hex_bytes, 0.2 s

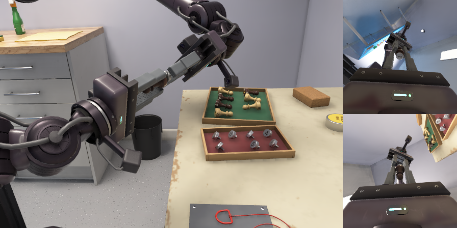R -34 157 463, 64 -13 76, -21 92 34, 26. L -11 153 492, -62 14 -77, 54 -64 -55, 31. Camera 350, -2 43 90, 100 5 0

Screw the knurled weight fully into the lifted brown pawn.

7FA7FE7FD8137FC24FFFF7FD8047FC7FC80927CB8A
